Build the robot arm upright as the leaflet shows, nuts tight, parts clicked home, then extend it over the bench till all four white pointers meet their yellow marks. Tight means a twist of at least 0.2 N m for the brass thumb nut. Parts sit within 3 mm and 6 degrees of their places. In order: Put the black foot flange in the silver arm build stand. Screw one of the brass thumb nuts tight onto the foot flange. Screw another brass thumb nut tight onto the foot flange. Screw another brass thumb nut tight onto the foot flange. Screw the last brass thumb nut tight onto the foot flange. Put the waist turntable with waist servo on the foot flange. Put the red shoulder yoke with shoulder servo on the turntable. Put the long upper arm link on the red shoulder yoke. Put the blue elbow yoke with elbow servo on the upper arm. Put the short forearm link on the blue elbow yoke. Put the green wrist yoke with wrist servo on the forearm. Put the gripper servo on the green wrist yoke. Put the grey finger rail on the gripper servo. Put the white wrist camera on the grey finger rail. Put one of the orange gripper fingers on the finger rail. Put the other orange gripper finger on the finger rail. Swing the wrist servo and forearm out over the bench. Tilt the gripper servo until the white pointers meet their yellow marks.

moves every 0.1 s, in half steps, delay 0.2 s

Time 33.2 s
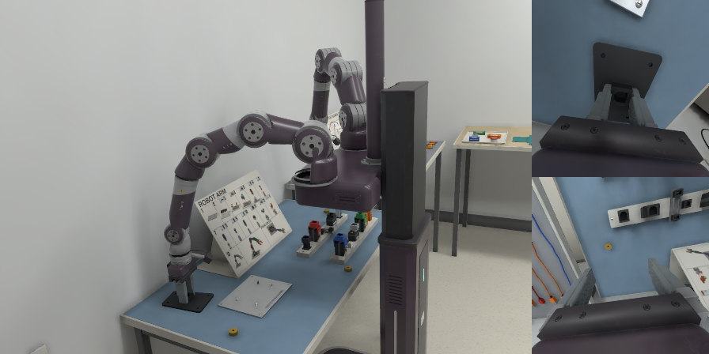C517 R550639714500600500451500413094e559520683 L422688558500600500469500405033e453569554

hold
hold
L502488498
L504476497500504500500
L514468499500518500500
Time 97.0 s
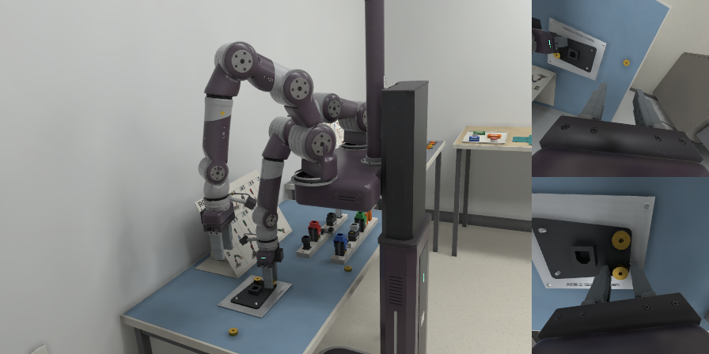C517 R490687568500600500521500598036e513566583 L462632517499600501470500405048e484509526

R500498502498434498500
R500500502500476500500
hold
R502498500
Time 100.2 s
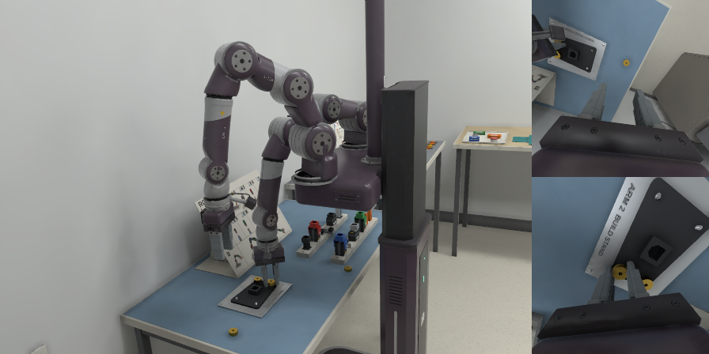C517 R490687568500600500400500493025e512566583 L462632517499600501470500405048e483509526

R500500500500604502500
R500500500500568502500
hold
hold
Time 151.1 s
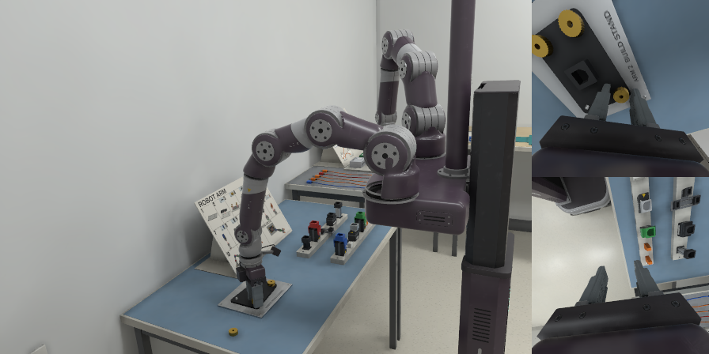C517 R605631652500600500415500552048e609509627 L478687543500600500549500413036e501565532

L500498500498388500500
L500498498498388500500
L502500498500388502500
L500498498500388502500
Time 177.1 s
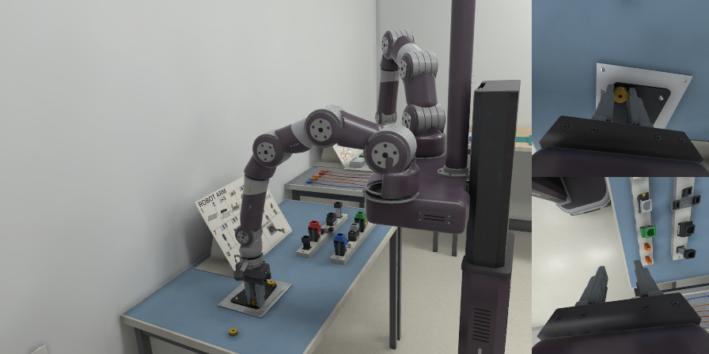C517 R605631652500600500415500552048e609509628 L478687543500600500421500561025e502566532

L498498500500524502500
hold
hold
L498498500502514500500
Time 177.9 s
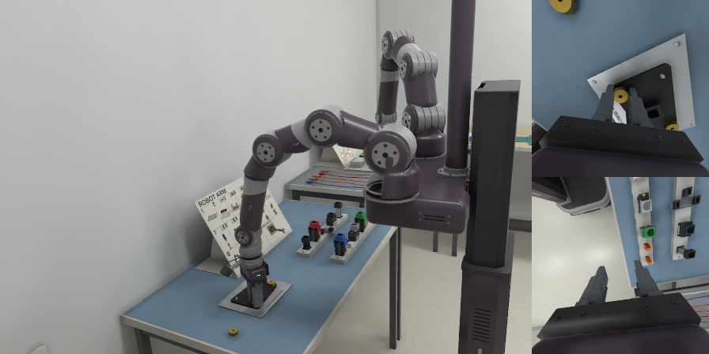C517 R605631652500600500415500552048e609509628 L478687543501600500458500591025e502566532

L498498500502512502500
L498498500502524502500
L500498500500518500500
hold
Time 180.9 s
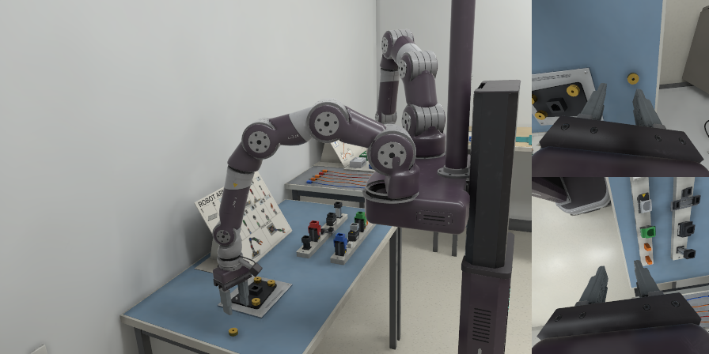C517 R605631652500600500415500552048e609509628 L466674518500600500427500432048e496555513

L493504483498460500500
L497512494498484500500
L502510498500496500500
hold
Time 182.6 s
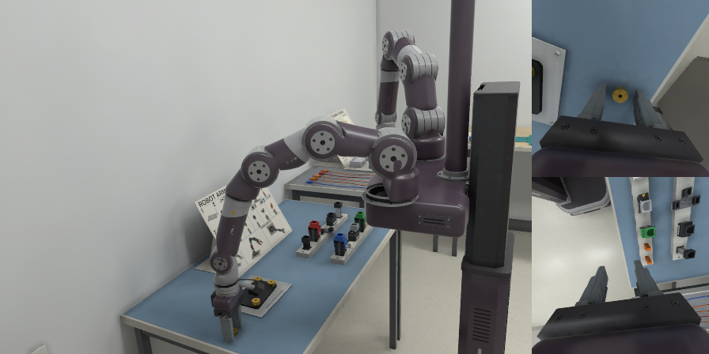C517 R605631652500600500415500552048e609509626 L463690512501600500469500405048e494571508

hold
L500498500500500500460
L502498500500500500460
L502498500500500500476
hold
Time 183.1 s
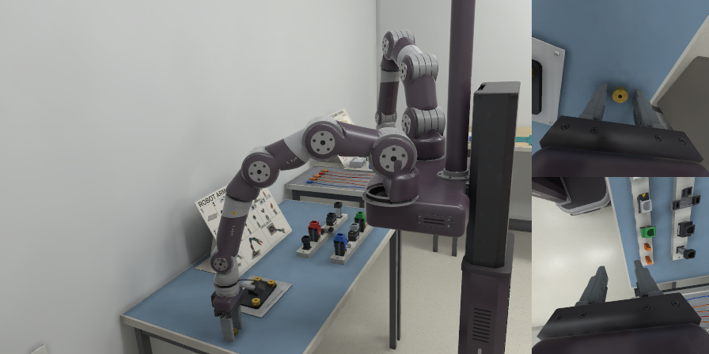C517 R605631652500600500415500552048e609509626 L463690512500600500469500405031e494571508

hold
hold
L500488500
L500474500
L502456500
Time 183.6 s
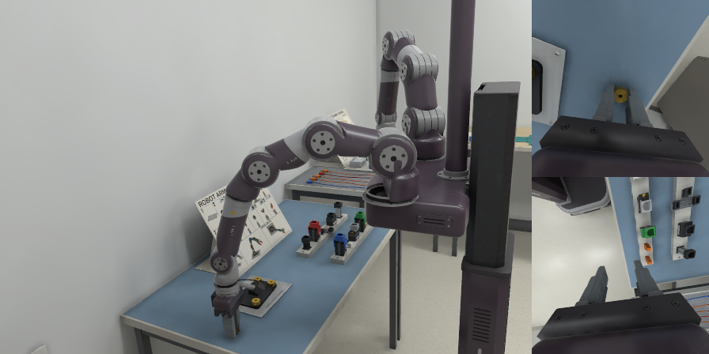C517 R605631652500600500415500552048e609509626 L463690512500600500469500405023e494571508

L502440498
L500424498500500500500
L502418500
L502434500
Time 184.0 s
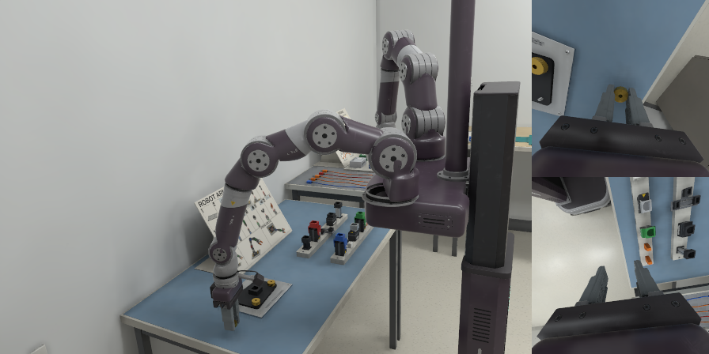C517 R605631652500600500415500552048e609509626 L463682512500600500469500405023e494563508

L500458500
L500480498
hold
hold
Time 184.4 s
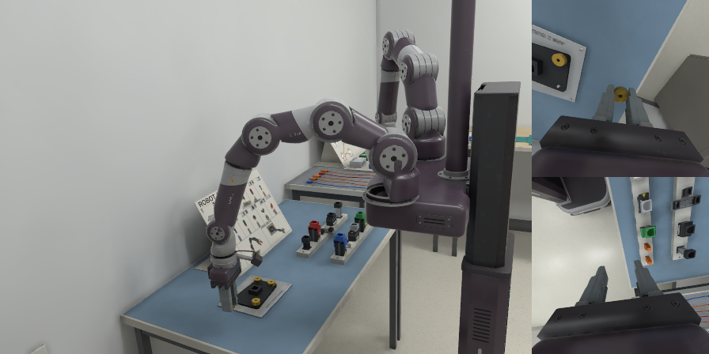C517 R605631652500600500415500552048e609509626 L463668512500600500469500405023e496551508

hold
B503501500
B513506500
B526512500
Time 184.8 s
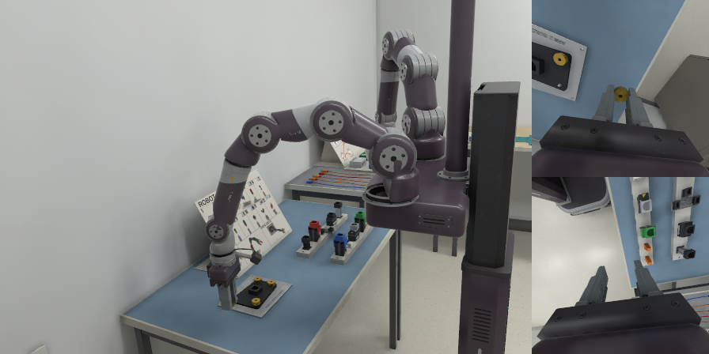C517 R605631652500600500415500552048e609509626 L463668512500600500469500405023e496550508

B538518499
B548522499
B552524499
B553524500
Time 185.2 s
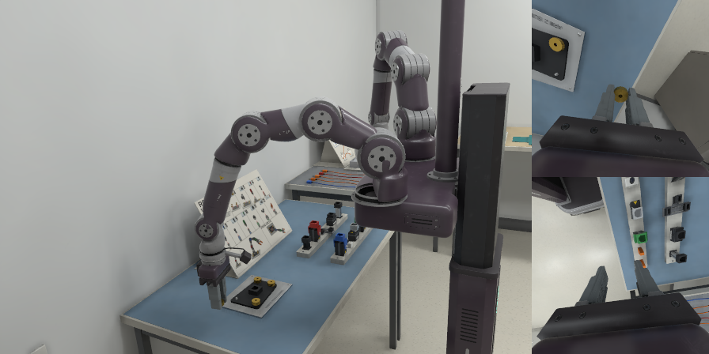C517 R596631653499600500415499553048e598509627 L453667513499600500469500405023e485550509

B549522500
B542519499
B530514499
B517508500
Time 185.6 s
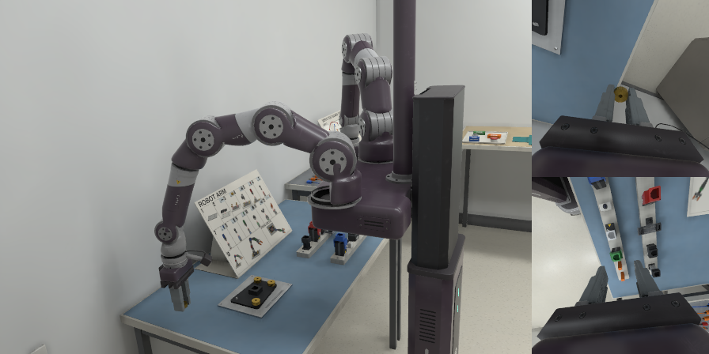C517 R570631655500600500415500553048e575509629 L427668515500600500469500405023e461550511

hold
hold
hold
hold
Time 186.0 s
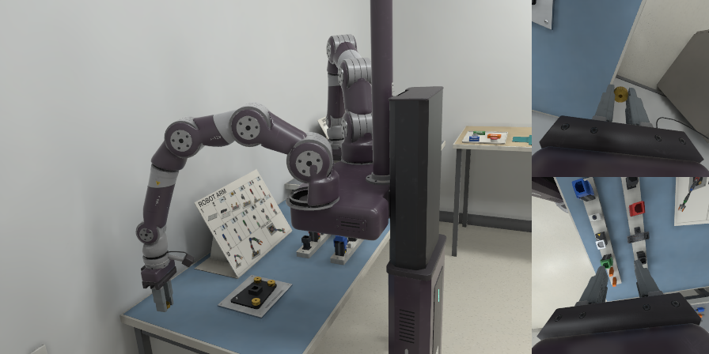C517 R561631656500600500415500553048e566509630 L418668516500600500469500405023e452550512

hold
hold
hold
hold
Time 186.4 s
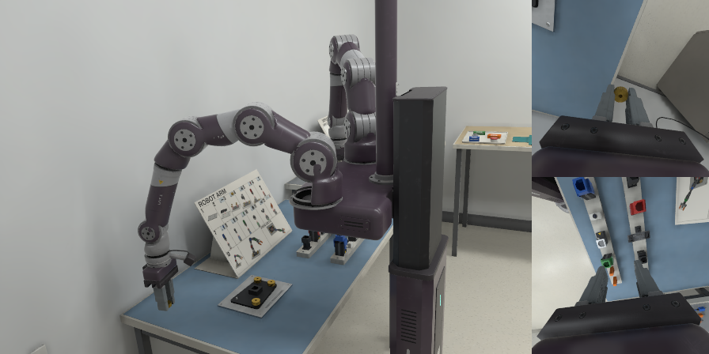C517 R561631656500600500415500553048e565510630 L418668516500600500469500405023e452550512

hold
hold
L509498506500488500500
L519498515500470500500
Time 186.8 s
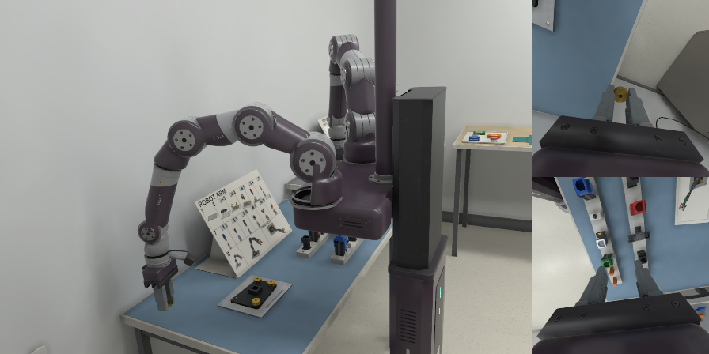C517 R562631656500600500415500553048e565509630 L419668516500600500469500405023e452550512

L534500526500446500500
L548502538500426500500
L557502544500412500500
L560504547500406500500
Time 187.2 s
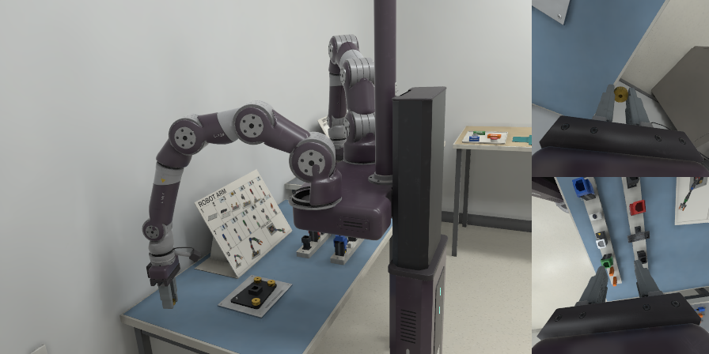C517 R561631656500600500415500553048e565509630 L422668519500600500491500400023e453549514

L562508547500402500500
L562510547500400500500
L560512547502400500500
L562516547502400500500
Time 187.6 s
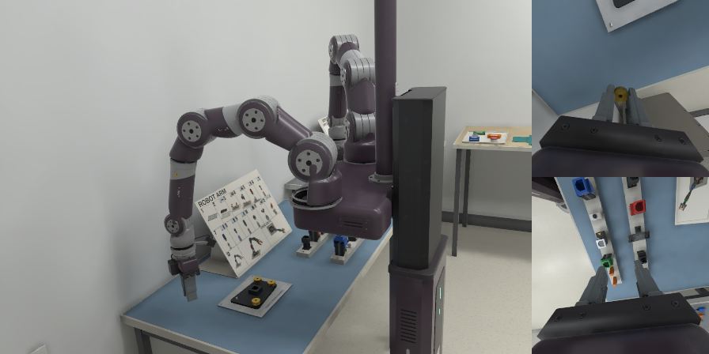C517 R561631656500600500415500553048e565509630 L433669528500600499548500412023e457547523

L560518545500402500500
L562520545500400500500
L560522545500400500500
L557524544500404500500
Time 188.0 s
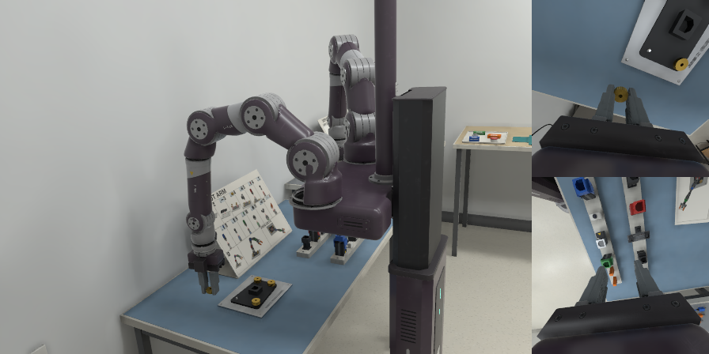C517 R561631656500600500415500553048e565509630 L448673540500600500597500476023e462548533

L548524538500414500500
L536522530500430502500
L520520517500458500500
L507518507500482500500
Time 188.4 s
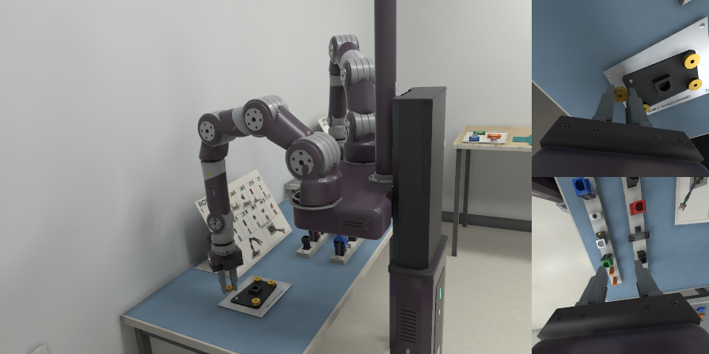C517 R561631656500600500415500553048e565509630 L460678549500600500590500544023e467552544

L500512500
hold
hold
L502498498500498500500
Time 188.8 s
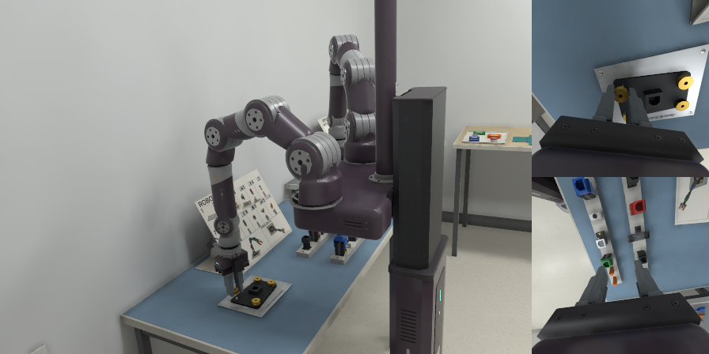C517 R561631656500600500415500553048e565509630 L462682552500600500579500561023e469557546

hold
hold
hold
hold
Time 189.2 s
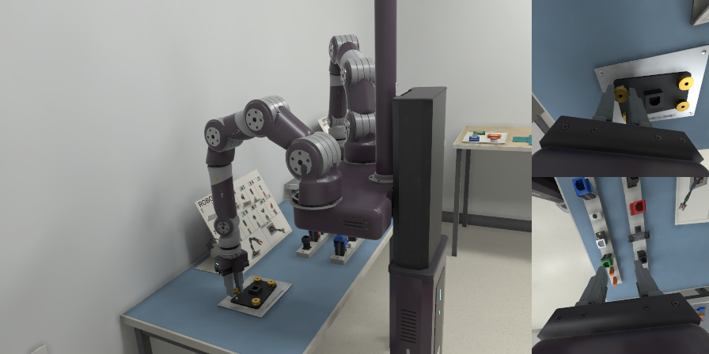C517 R562631656500600500415500553048e565509630 L462682552500600500579500562023e469557546

hold
L500498498
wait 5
L504502499
L507506503
L507510503
L504512501
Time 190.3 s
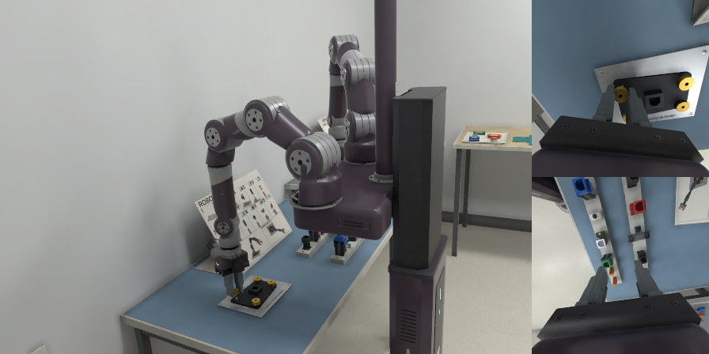C517 R561631656500600500415500553048e565509630 L463683552500600500579500562023e469557546

L502512500
L500512498
L500510498
L502508500
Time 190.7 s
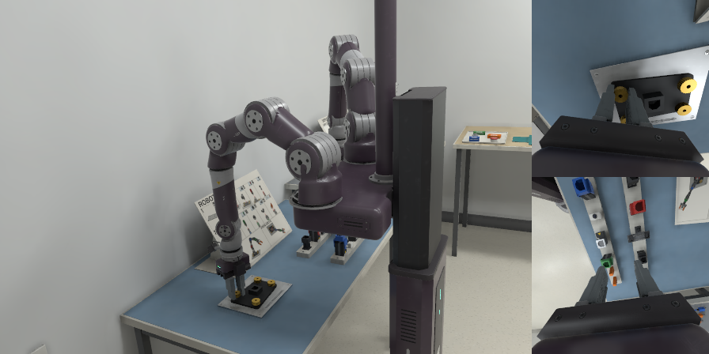C517 R561631656500600500415500553048e565509630 L463686552500600500579500562023e470559547

L502506500
hold
hold
L502506500502546500500
L502506500502592500500
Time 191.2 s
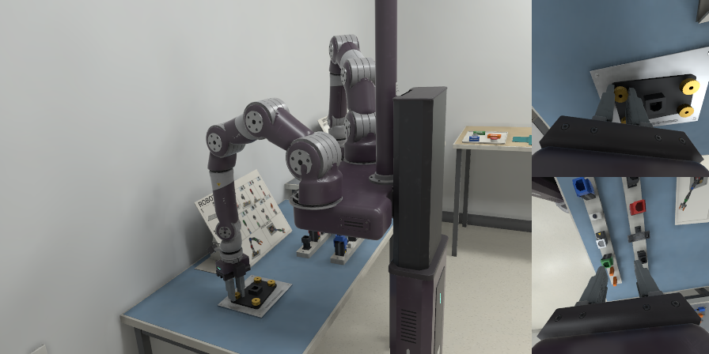C517 R562631656500600500415500553048e565510630 L463686552500600500579500562023e469561547

L502506500502606500500
L502506500502604498500e500508500
L502506500500602498500
L502506502500608498500
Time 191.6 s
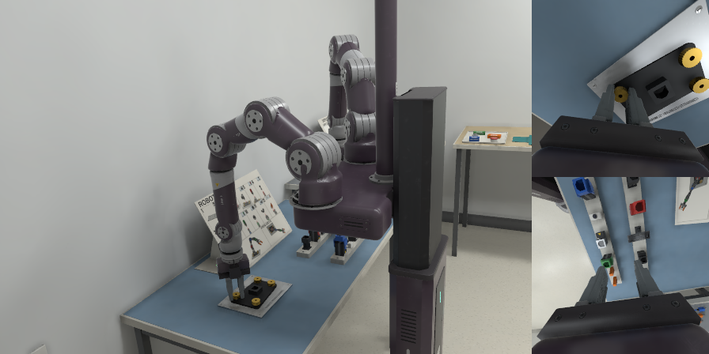C517 R561631656500600500415500553048e565510630 L463686552499600500599501514023e470561546

L504506501500614500500
L504506501502616500500
L504504501502614500500
L504504501502614500500
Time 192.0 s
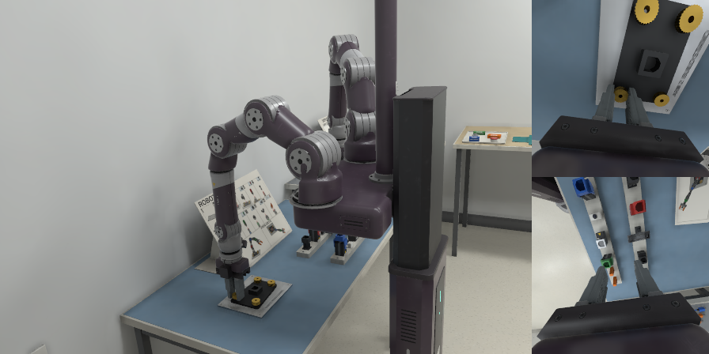C517 R562631656500600500415500553048e565509630 L463686552500600500580500440023e471561546

L504504501502614500500
L506504501502614498500
L506504501502614498500
L506504499502614498500
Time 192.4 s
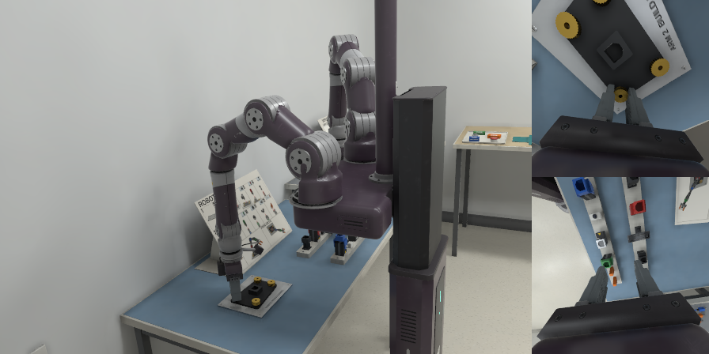C517 R561631656500600500415500553048e565509630 L462687552499600500520500402023e471561546

L506504499502614498500
L506504499502614498500
L506504499502612500500
L506504499502612498500
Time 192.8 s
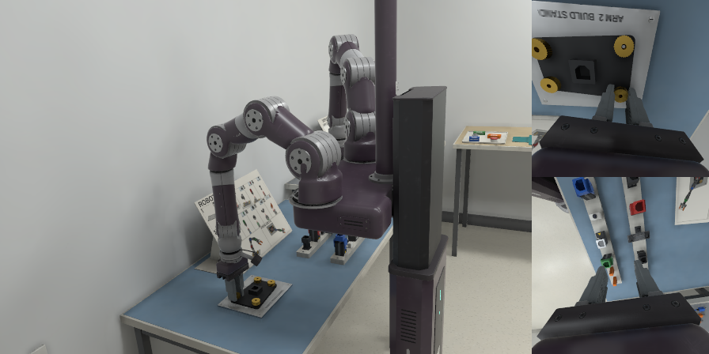C517 R561631656500600500415500553048e565509630 L462687552499600500440500420023e470561546

L506504499502614498500
L506502499502614498500
L506502497502614498500
L506502497502614498500
